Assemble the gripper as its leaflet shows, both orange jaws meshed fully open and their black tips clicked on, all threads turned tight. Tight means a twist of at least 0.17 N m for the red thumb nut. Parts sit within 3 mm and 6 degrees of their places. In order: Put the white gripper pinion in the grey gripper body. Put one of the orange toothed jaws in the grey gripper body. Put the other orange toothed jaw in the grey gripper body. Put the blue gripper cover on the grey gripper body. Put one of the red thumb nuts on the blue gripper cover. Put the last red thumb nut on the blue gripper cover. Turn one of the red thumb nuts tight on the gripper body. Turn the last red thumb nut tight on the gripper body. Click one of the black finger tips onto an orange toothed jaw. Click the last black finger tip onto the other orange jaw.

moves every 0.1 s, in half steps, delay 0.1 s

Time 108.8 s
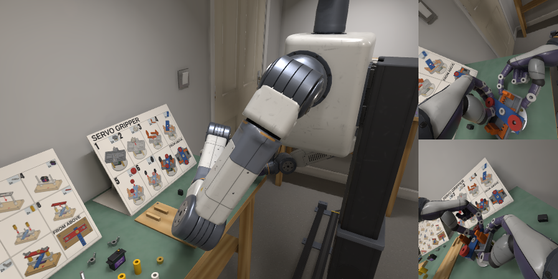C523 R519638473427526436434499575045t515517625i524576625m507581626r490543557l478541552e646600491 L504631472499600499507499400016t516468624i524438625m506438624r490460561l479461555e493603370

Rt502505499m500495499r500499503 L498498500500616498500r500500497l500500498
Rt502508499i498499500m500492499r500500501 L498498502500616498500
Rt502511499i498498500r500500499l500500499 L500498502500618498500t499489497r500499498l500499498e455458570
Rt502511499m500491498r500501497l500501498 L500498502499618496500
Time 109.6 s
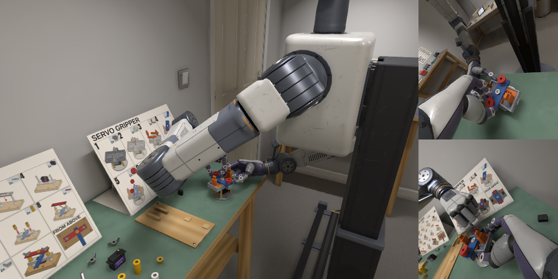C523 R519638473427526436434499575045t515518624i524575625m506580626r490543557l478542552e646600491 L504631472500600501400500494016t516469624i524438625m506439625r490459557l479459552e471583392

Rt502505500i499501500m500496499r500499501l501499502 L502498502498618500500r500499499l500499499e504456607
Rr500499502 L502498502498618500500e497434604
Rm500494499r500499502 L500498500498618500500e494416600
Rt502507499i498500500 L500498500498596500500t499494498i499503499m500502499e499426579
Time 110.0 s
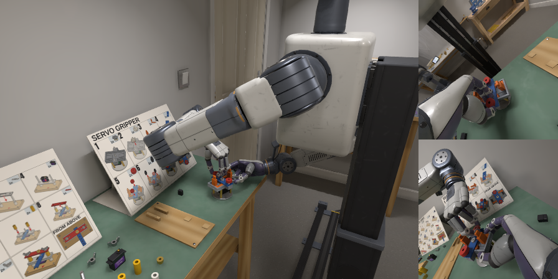C523 R519638473427526436434499575046t516517625i525576625m506580625r490542558l479541553e646600491 L504631473500600501426500567016t516469624i524438625m506439625r490458556l478458551e472575412

Rt502506499m500495499 L500498500498556500500t499500500i500501500m500499500l500501501
L500494500498512500500t500502500i500498500m500498500
L500488498500480500500t500503500i500496500m500496500e490494491
L500486498500450500500r500501500e483500468
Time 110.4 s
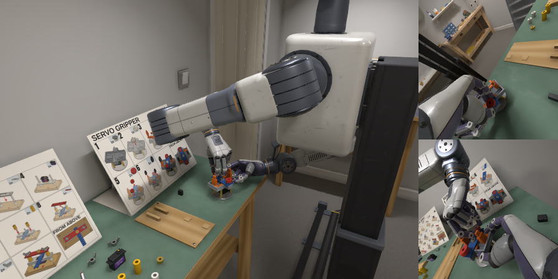C523 R519638473428526436434499575045t516518625i524576625m506581625r490542559l479541553e646600491 L504630473500600500450500587020t516471624i524437625m506437625r490458556l478459551e472565423

Rt502507499m500493499 L498492500500420502500e477510445
Rr500500499 L498498500500400500500t500501500i500499500m500498500r500500503l501500502e475522423
Ri498499500l500500499 L498502498500392500500i500499500m500498500r500501504
Rt501507499m500494499 L500500498500390500500t500501500i500499500r500499505l501502505
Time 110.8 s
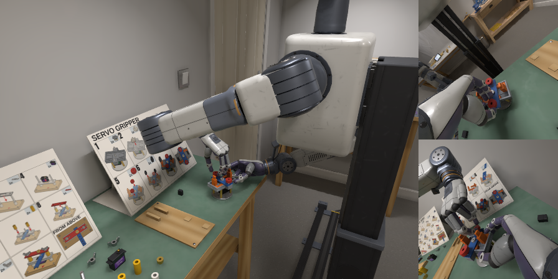C523 R519638473428526436434499575045t516518624i524576625m506580626r490542559l479541553e646600491 L504629473500600500413500549024t516473624i524434625m506434625r490459558l478459553e468567413

Rr499501499 L500500500500390500500i500499500r500501505l500501503e483518397
L500500500502388500500r500501504l500500503
L498500500502390500500r500502503l500500503
Rt502506499i499500500m501495499 L500502498502390500500r500500502l500500502
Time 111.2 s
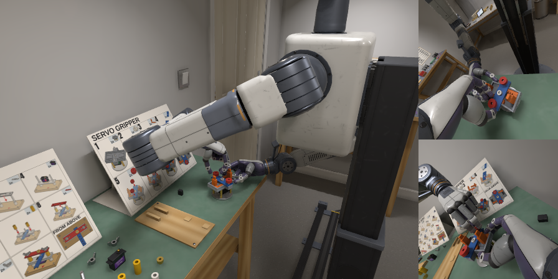C523 R519637473428526436434499575045t516518624i524575625m506580626r490542558l478541553e646600491 L504629472499600499403499476026t515473624i524433625m506433625r490460564l478460557e464571395

Rr500500501 L500500500502392500500r500500502
Rl500500501 L502500500502394500500l501500501e520532424
Rt502507500m500493499 L502500502502396500500e534550438
Rt502508499i498499500m500492498r500500499l500501500 L502502502502394502500
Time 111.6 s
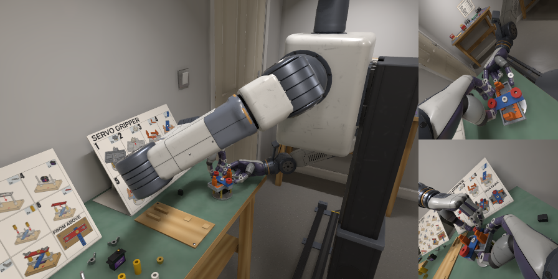C523 R519638473428526436434499575045t516518624i525576625m507581625r490542559l478541553e646600491 L504629472500600499443499418026t515474624i524433625m506433625r490460566l479460559e465574378

L500500502502392502500l500501501
Rt502507499m500494499 L500500502500390502500
Rt502506499i498500500m500495499 L498500502500390502500
L498500502500388502500
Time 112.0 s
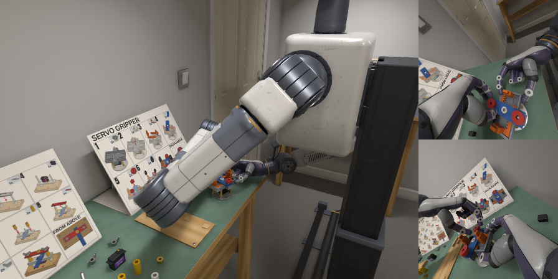C523 R519638473428526436434499575045t516518624i525575625m507580625r490542558l478542553e646600491 L504629472501600499512499401026t515474624i524433625m506433625r490460566l479461560e475587371

Rr500500501l501499500 L498500502500388502500
Rt502507500m500493499 L500498500500404502500
Rt502508499i498499500m500492498 L502498500499442504500
Rr500500499l500500499
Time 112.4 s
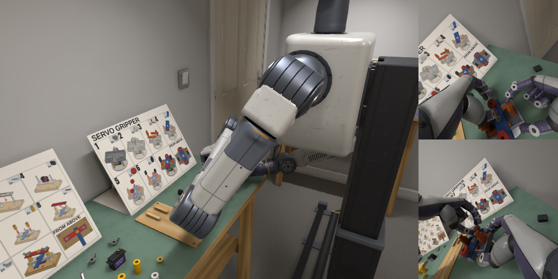C523 R519638473428526436434499575045t516518625i525576625m507581625r490542559l479541553e646600491 L504629472501600501572499430026t515474624i524433625m506433625r490460566l479461560e491602379

Rt502507499m500494499 L498502500498496502500
R500504500t502506499i498500500m500495499
Rl500500501
Rr500500501
Rt502507499m500492499 L500506500500488500500
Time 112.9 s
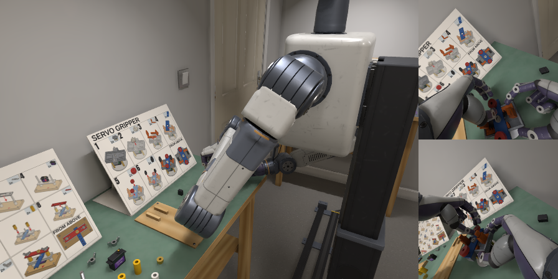C523 R519638473428526436434499575045t516518624i524576625m507581625r490542558l478541552e646600491 L504629472500600500575500434026t515474624i524433625m506433625r490460566l479461560e493604381

Rt502508499i498499500 L500514500500472500500t500498500i500502500m501502500
Rr500501499l501501499 L502514500500476500500t500496500i500504500m501504500
Rm500494499 L500508502
Rt502507499 L498502500500504500500t499497500i500504500m500504500
